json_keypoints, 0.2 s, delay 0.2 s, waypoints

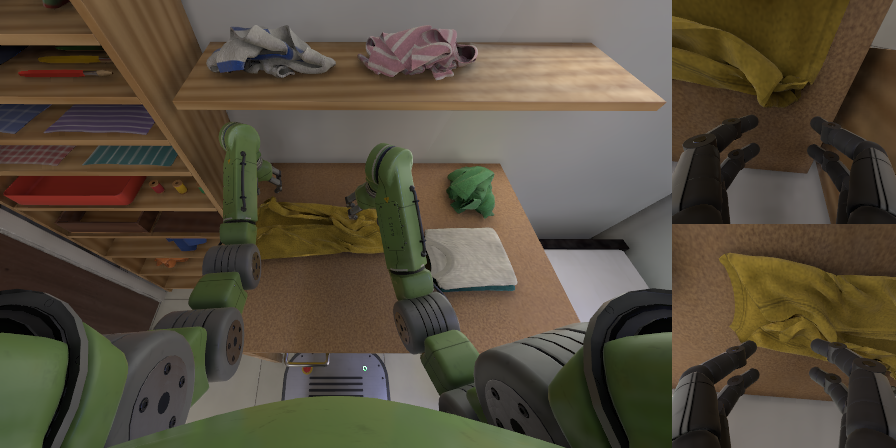R 529 -90 919, 29 6 -96, -19 98 0, 60, tips 18 -38 146, 18 38 147, -18 38 146, -18 -38 146. L 659 242 868, 26 3 -97, -12 99 0, 57, tips 18 37 147, 18 -37 146, -18 -37 147, -18 37 147. Base. Head 0 57. Camera 104 1 1500, 54 0 -84, 0 -100 0
{"right": {"points": [493.6, -96.8, 1033.2, 536.2, -129.2, 918.6, 520.9, -51.1, 918.5], "thumb": [18.2, -37.6, 146.4], "index": [18.4, 37.9, 146.5], "middle": [-18.4, 37.8, 146.4], "ring": [-18.4, -38.0, 146.3]}, "left": {"points": [628.5, 238.4, 983.6, 654.7, 280.4, 867.7, 664.2, 203.7, 867.8], "thumb": [18.2, 36.7, 146.6], "index": [18.4, -36.6, 146.5], "middle": [-18.4, -36.6, 146.7], "ring": [-18.4, 36.6, 146.6]}, "base": [0.0, 0.0, 0.000], "head": [-0.001, 1.000]}

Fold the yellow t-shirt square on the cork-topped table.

{"right": {"points": [492.3, -96.2, 1032.4, 535.8, -128.9, 918.3, 521.3, -50.3, 918.1], "thumb": [18.2, -37.3, 146.5], "middle": [-18.4, 37.5, 146.5], "ring": [-18.4, -37.7, 146.4]}, "left": {"points": [629.9, 241.6, 985.4, 655.7, 284.7, 869.4, 665.5, 205.6, 869.5], "thumb": [18.2, 37.0, 146.6], "index": [18.4, -38.2, 146.5], "middle": [-18.4, -38.3, 146.7], "ring": [-18.4, 38.3, 146.6]}, "base": [-0.5, -0.6, 0.000]}
